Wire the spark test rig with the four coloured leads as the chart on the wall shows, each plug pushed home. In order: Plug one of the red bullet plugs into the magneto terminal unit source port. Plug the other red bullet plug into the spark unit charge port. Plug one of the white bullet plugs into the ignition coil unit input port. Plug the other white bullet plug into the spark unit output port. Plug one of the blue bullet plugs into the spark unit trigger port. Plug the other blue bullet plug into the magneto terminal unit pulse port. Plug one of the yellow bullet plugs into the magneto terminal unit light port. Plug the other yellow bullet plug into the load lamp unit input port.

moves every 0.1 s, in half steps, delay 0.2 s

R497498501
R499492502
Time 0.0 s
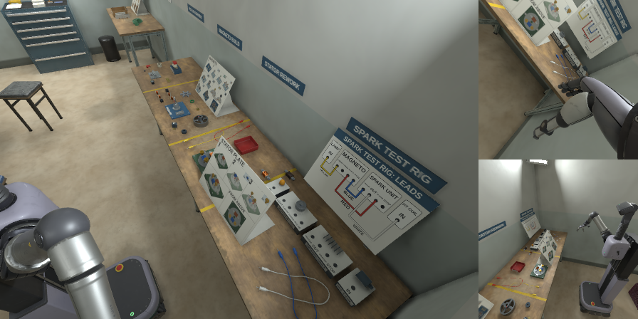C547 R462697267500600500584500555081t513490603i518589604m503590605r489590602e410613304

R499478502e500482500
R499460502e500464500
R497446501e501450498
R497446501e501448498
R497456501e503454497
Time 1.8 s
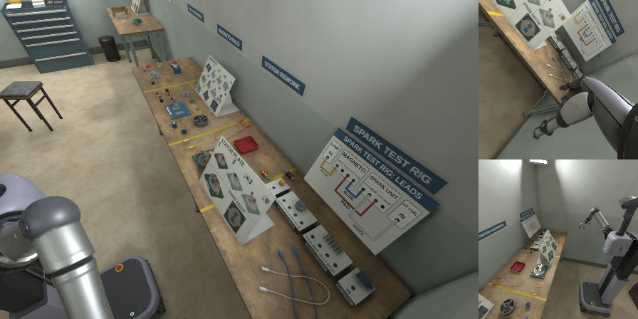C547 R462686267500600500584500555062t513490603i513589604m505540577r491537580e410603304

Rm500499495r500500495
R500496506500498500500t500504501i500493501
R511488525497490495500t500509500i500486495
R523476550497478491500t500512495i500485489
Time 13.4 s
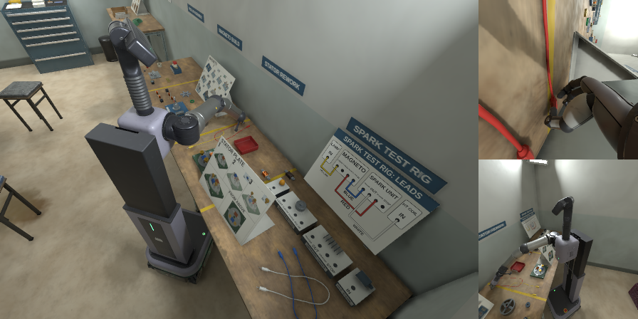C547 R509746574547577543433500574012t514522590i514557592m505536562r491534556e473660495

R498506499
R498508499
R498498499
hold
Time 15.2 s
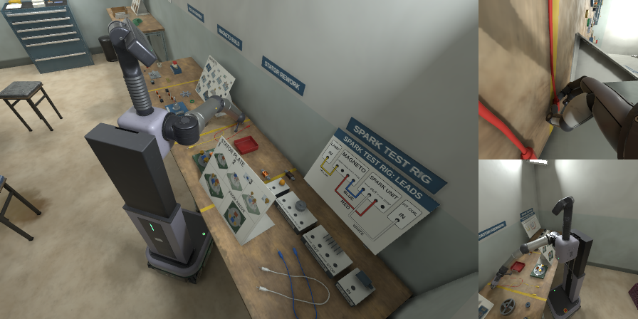C547 R509746574548576543433500574004t514527591i515550592m505536562r491534556e473661496

Rt502510495i502491495
Rt501508496i502492496m500500497r500500498
Rt501507497i501494497r500500498
Ri501493496m500500497r500500498
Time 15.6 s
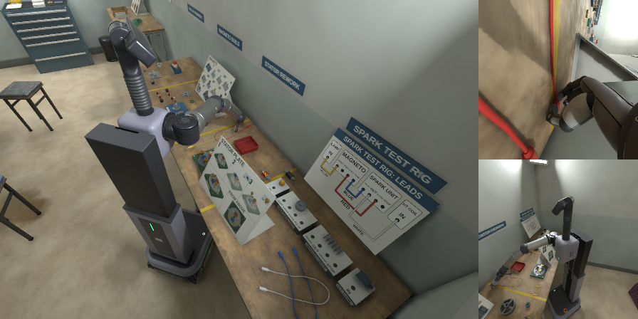C547 R509747574548576543433500574003t515527589i515549591m505536560r491534553e473661495

Rt501509496i501491495r500500498
Rt501511495i502490494m500500497r500500498
Rt501512494i502488493r500501498
Rt502514493i502487492m500500498r500501498
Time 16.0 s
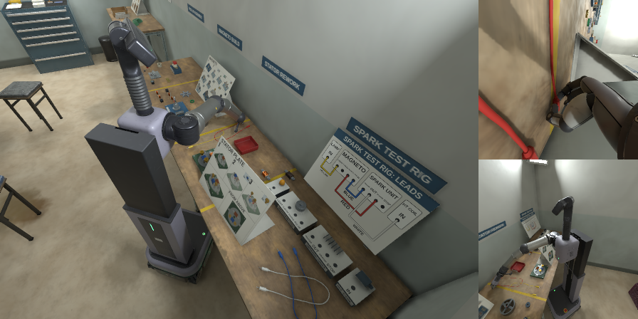C547 R509747574548576543433500574003t515527590i516549591m505536556r491534551e473661495

Rm500501498r500501498
Rt502515493i502485492
Rt501511495i502489495r500501499
R497494501500502500500t502513493i503487493r500501499
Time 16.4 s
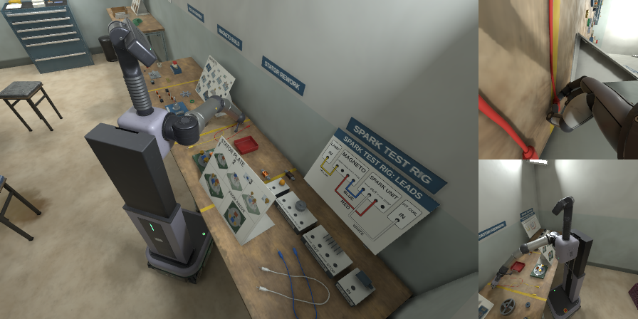C547 R509747573548577543433500574003t515527590i515549591m505537554r491535548e473661495

R498474504496516500500t502515492i503486492
R496444507489530499500t502514493i503487493
R490412506486546497500t501512494i502489494
R486390502485554495500t502514493i503488492
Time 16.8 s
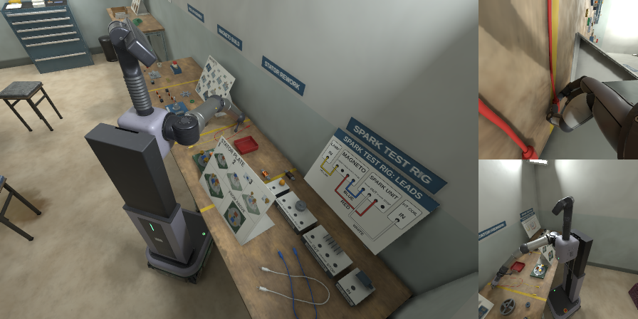C547 R509746573549577541435501576003t515527590i515548592m505537553r491536547e472659496

R482378496487558494500t502515492i502486491
R480374490487558494500t503515492i501486490
R478374485489554495500
R478372482491552496500
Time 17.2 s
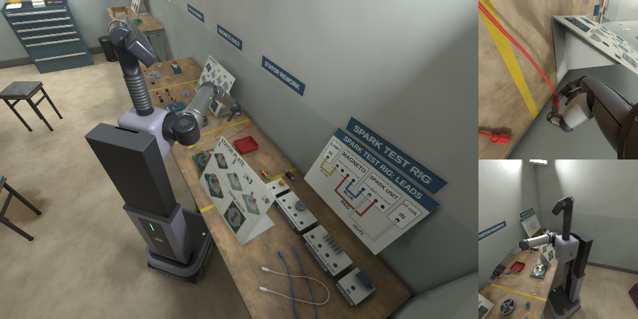C547 R508729574559578519459508591003t514528590i516548592m505537553r491536547e463642499

R477374479492546498500
R476374477491544500500
R473374473490540502500
R473376469492538503500
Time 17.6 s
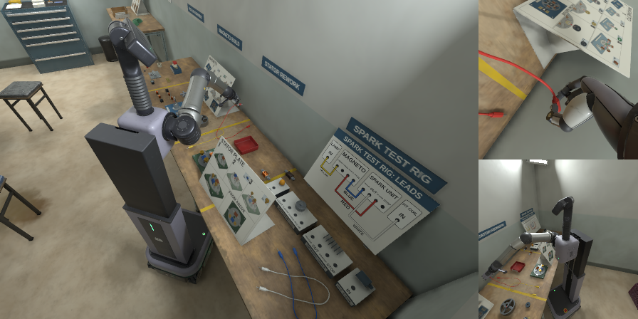C547 R505708571563577496490514598002t515528590i516548592m505537553r491536547e457625495

R474376467491534504500
R473376464493532505500
R473376464492530507500
R474378462493528510500
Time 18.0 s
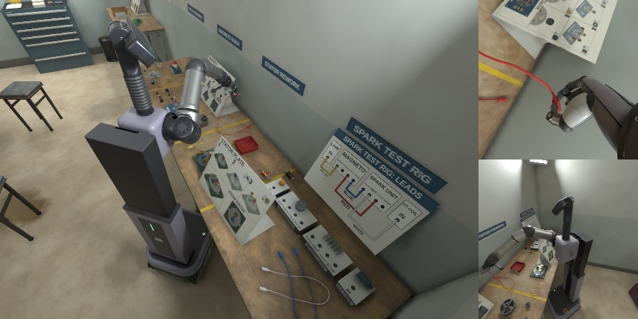C547 R500687565559578478512519597002t515528590i516548592m505537553r491536547e454612489

R473380460493526510500
R474380458492526512500
R473380455494524513500
R472382453494522513500e505464462
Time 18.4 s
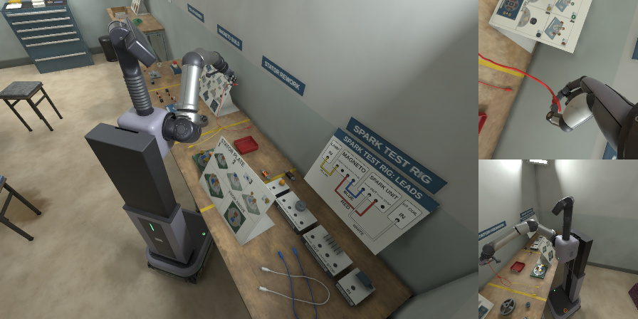C547 R495667559550579465527524593002t515528590i516548592m505537553r491536547e453603482

R473382451496520512500e503466462
R472384448496520512500
R473384446498518513500
R471386446497518514500
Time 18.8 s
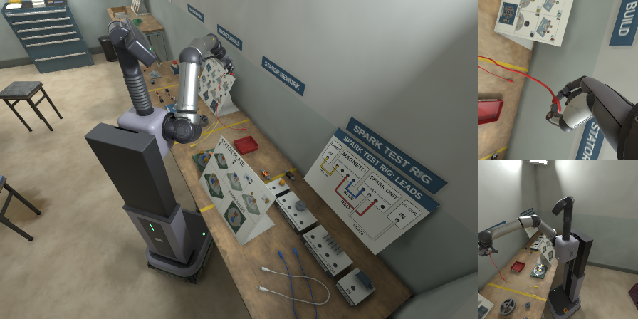C547 R490646551539581457537529588002t515528590i516548592m505537553r491536547e453596476

R472386444499516515500
R471388441500516513500
R472390439503514513500
R469396440503512513500
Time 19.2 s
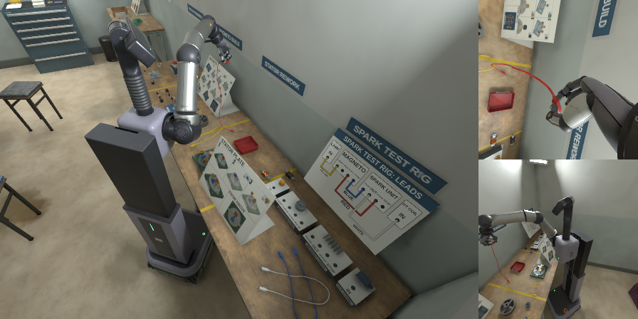C547 R485627541528584453544533584002t515528590i516548592m505537553r491536547e452592470

R472404444504510511500
R476416450504508511500
R481430457503508508500t501514493i502487492
R484446465504506506500t501509495i502491494
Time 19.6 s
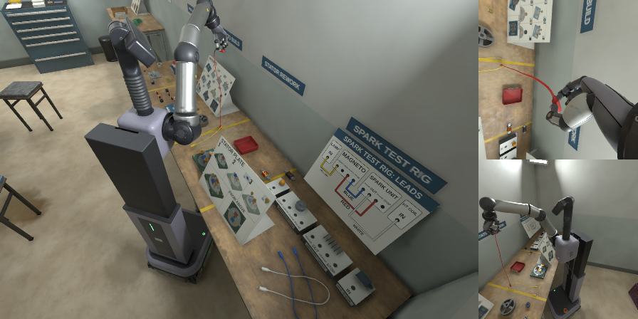C547 R480609531518586453548534581002t515528590i516548592m505537553r491536547e452589464

R489466477t501506497i501494496
hold
Ri499493496
hold
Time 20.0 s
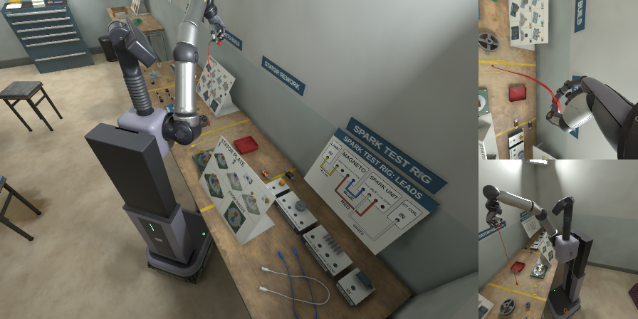C547 R477599525513588454549534580002t515528590i518548592m505537553r491536547e451587462

hold
hold
hold
R496500500
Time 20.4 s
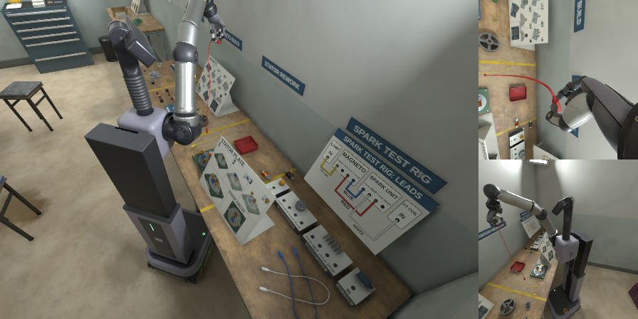C547 R477598525512588454549535580003t516527590i516548592m505537553r491536547e451587462

hold
hold
hold
hold
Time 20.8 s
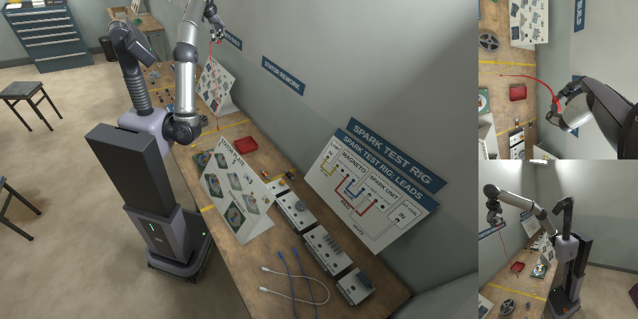C547 R477598525512588454549535580003t516527590i516548592m505537553r491536547e451587462

hold
hold
hold
hold
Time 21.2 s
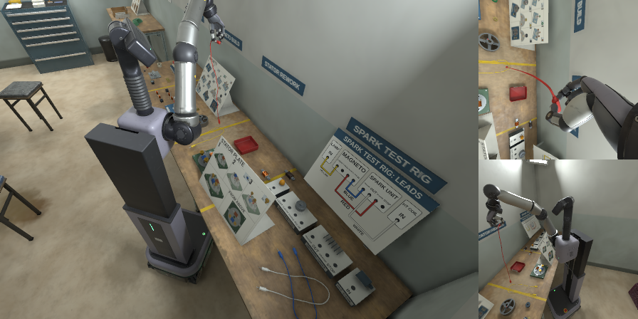C547 R477598525512588454549535580003t516527590i516548592m505537553r491536547e451587462

hold
hold
hold
hold
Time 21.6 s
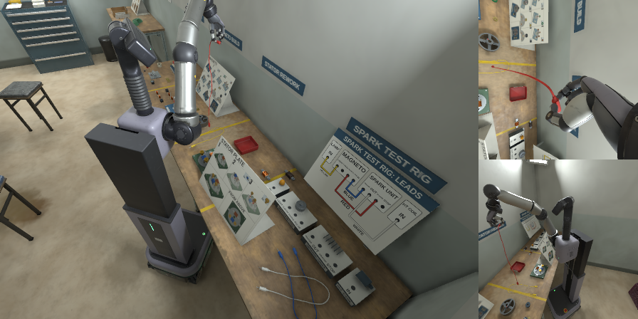C547 R477598525512588454549535580003t516527590i516548591m505537553r491536547e451587462

hold
hold
hold
hold
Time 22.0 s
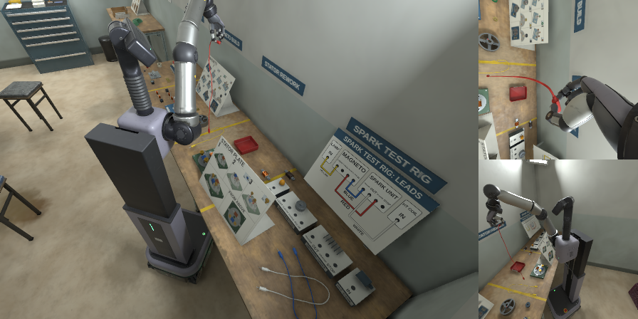C547 R477598525512588454549535580003t516527590i516548591m505537553r491536547e451587462

hold
hold
hold
hold
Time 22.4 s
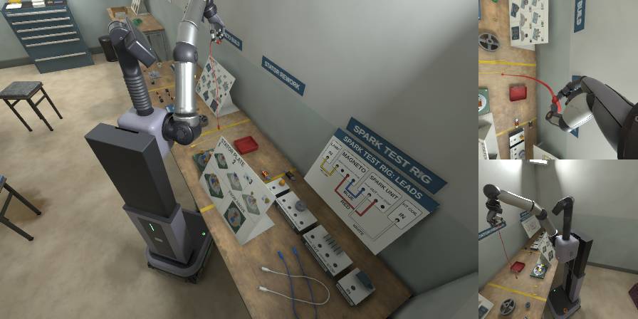C547 R477598525512588454549535580003t516527590i516548591m505537553r491536547e451587462

hold
hold
hold
hold
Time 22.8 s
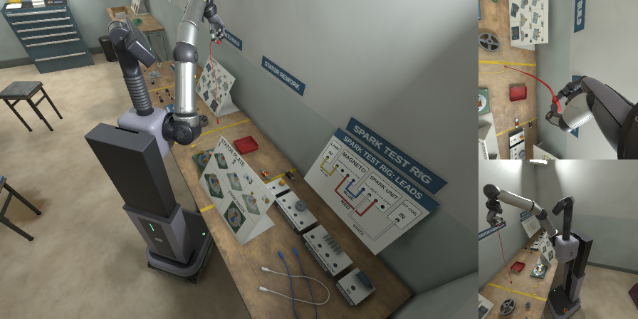C547 R477598525512588454549535580003t516527590i516548591m505537553r491536547e451587462

hold
hold
hold
hold
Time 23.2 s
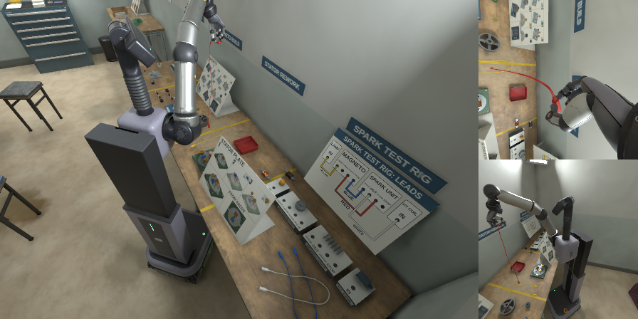C547 R477598525512588454549535580003t516527590i516548591m505537553r491536547e451587462

hold
hold
Rt499507497
hold
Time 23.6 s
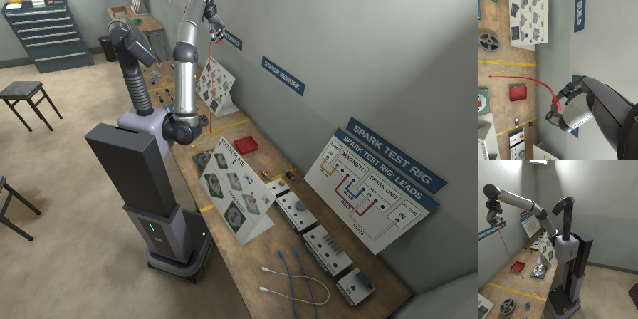C547 R477598525512588454549535580003t516527590i516548591m505537553r491536547e451587462

hold
hold
hold
hold
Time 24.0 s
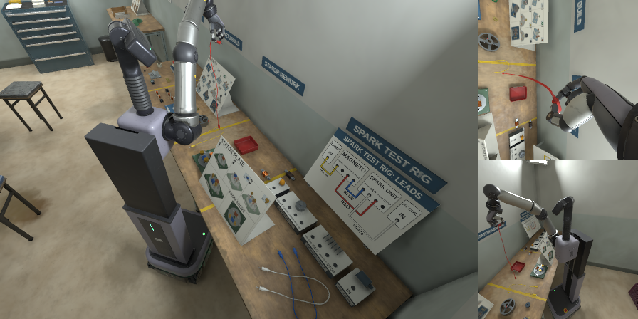C547 R477598525512588454549535580003t515528590i516548592m505537553r491536547e451587462

hold
hold
hold
hold
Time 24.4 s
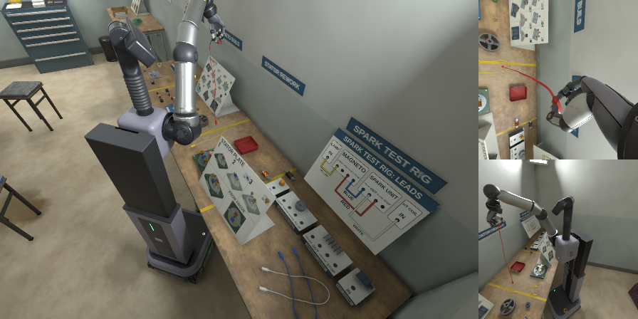C547 R477598525512588454549535580003t514528590i516548592m505537553r491536547e451587462

hold
hold
hold
hold
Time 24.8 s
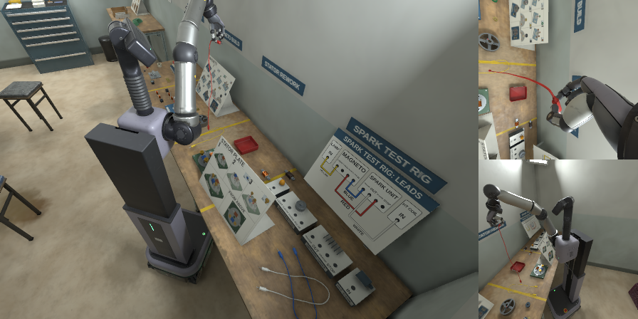C547 R477598525512588454549535580003t514528590i516548592m505537553r491536547e451587462

hold
hold
hold
hold
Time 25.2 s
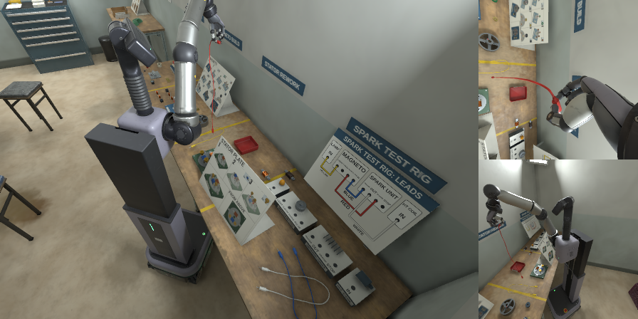C547 R477598525512588454549535580003t514528590i516548592m505537553r491536547e451587462

hold
hold
hold
hold
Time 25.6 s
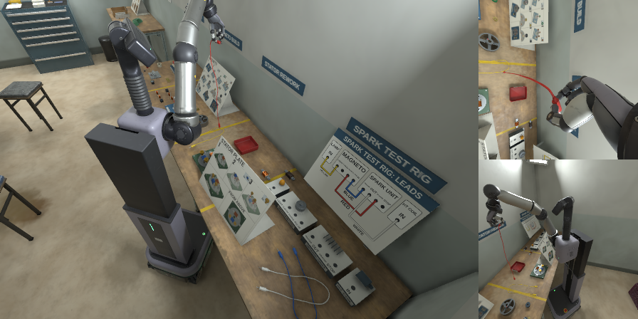C547 R477598525512588454549535580003t514528590i516548592m505537553r491536547e451587462

hold
hold
hold
hold
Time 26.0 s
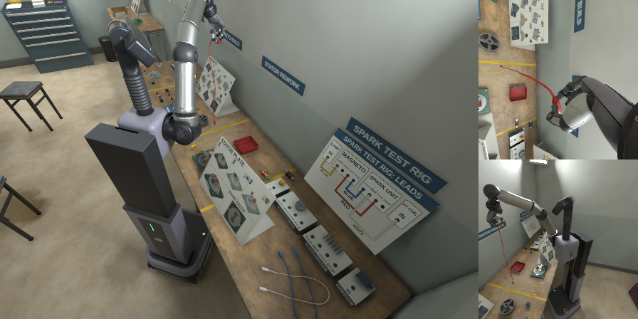C547 R477598525512588454549535580003t514528590i516548592m505537553r491536547e451587462

hold
Rt502507497
hold
hold
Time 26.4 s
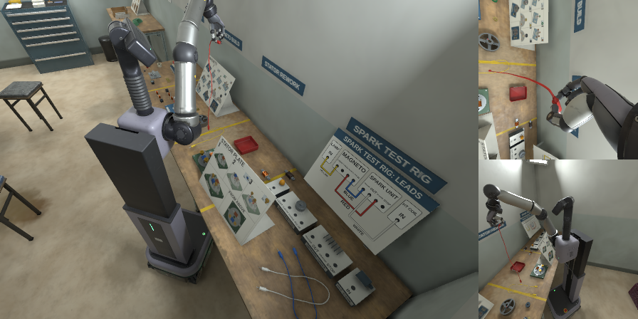C547 R477598525512588454549535580003t514528590i516548592m505537553r491536547e451587462

hold
hold
hold
hold
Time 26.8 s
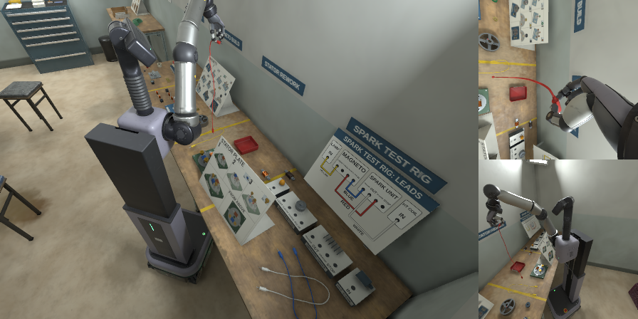C547 R477598525512588454549535580003t515528590i516548592m505537553r491536547e451587462

hold
hold
hold
hold
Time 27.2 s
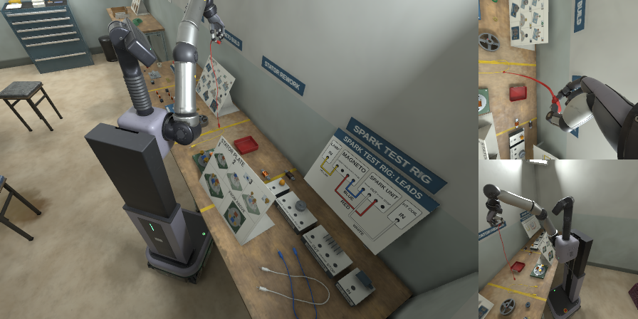C547 R477598525512588454549535580003t515528590i516548592m505537553r491536547e451587462

hold
hold
hold
hold
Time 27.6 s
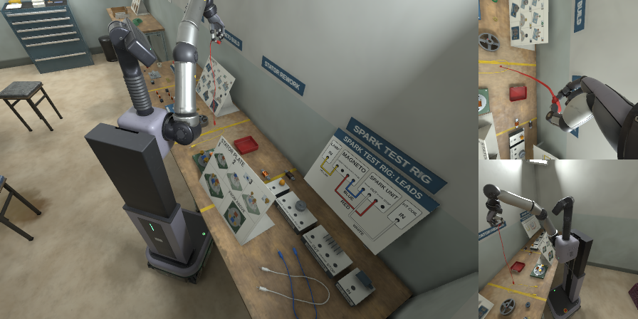C547 R477598525512588454549535580003t515527590i516548592m505537553r491536547e451587462

hold
hold
hold
hold
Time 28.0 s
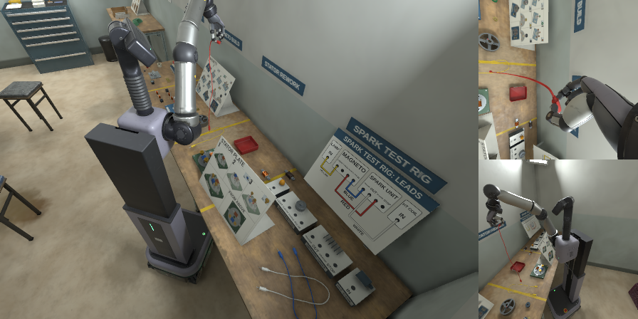C547 R477598525512588454549535580003t515527590i516548592m505537553r491536547e451587462

hold
hold
hold
hold
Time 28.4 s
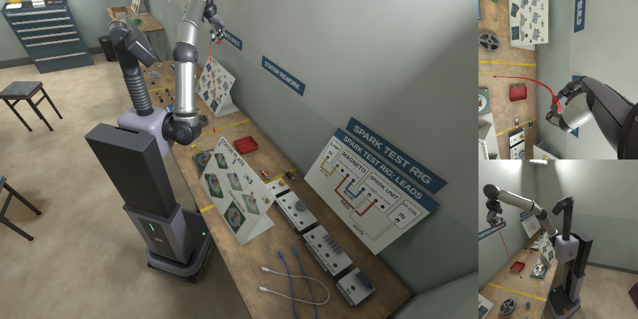C547 R477598525512588454549535580003t515527590i516548592m505537553r491536547e451587462

R512514490486504493500
R528532476471508486500
R547554450454518484500
R558568424446526487500
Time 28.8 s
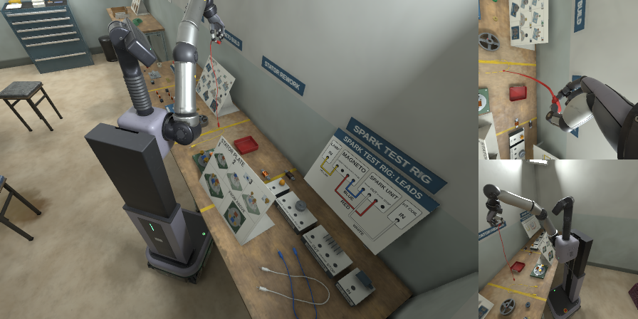C547 R477599524513587453550535579003t515527590i516548592m505537553r491536547e451587462

R561574399442536491500t500508496i501492495
R561576387444544492500t501510495i502490494e507490477
R563588395450550488500t501511494i502489493e512496490
R570600409458552481500t501513493i502488492e514504507
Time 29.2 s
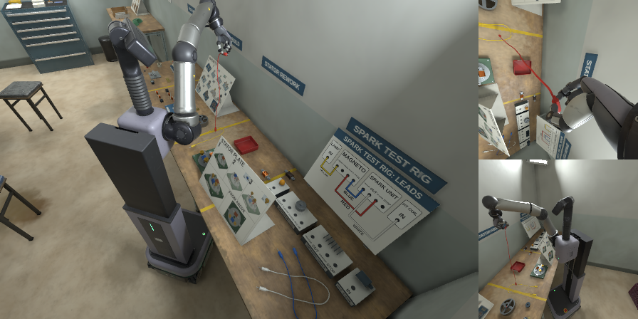C547 R486609512510568428563552558003t515527590i515548592m505537553r491536547e451587461

R573608416467556477500t502514493i500487491e517508515
R573608411475562474500t503514493i500486490e517510520
R569600398484566474500i502486491e507510521
R561590385494570472500i503486491e505508516
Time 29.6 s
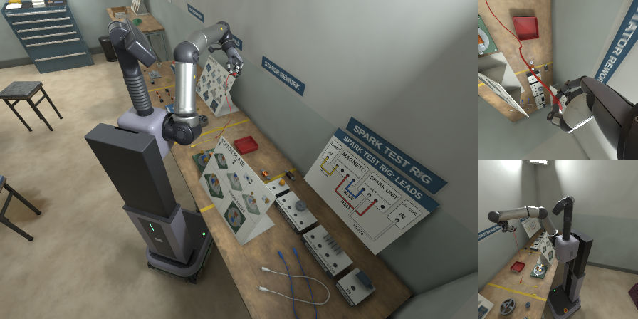C547 R497625495490546412579557521002t514528589i516548591m505537553r491536547e453587460

R556580378500572469500e511504505
R552572374506572465500e521500495
R551566371509570460500e524498487
R548558367511568456500e526496484
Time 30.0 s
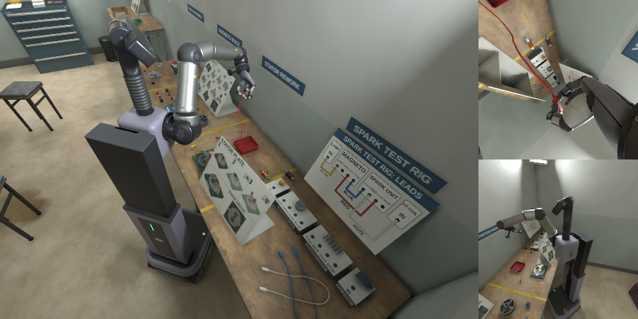C547 R508641476461544419588544482002t515528589i516548591m505537553r491536547e455588463

R547552365510566453500e514502498
R547546365511564450500e513504506
R548542368511560445500e518504504
R553540370512556439500e527502495
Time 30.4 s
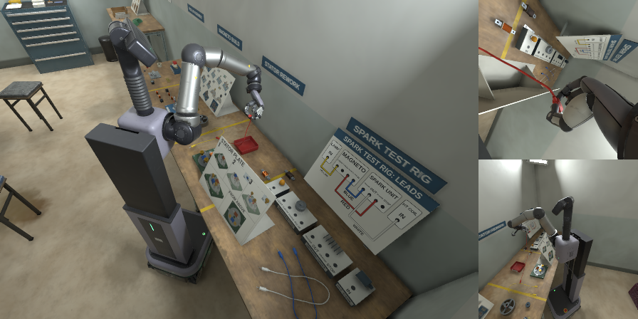C547 R515653454444559441581525448002t515528589i516548591m505537553r491536547e459588461

R562542375514550436500
R571546379516546432500
R578548384515540429500
R583550387514536427500
